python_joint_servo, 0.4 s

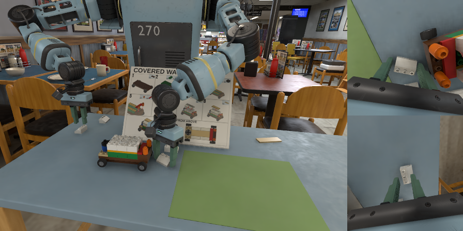R joints 80 65 -112 122 -126 60 -109, 289 -312 51, -1 1 -100, -5 -100 -1, 27. L joints 83 13 -109 71 -105 62 -149, 474 67 17, 1 0 -100, -57 -82 0, 59. Torso joints 486. Base. Camera 1044 137 401, -92 -7 -37, -9 100 2
right.servo_j([1.398, 1.142, -1.957, 2.123, -2.199, 1.043, -1.899])
right.gripper.move(0.027)
left.servo_j([1.456, 0.223, -1.899, 1.239, -1.828, 1.073, -2.601])
left.gripper.move(0.059)
torso.move(0.486)
base.move(0.000, 0.000, 0.000)

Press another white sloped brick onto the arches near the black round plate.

left.servo_j([1.462, 0.226, -1.897, 1.249, -1.826, 1.078, -2.597])
left.gripper.move(0.035)
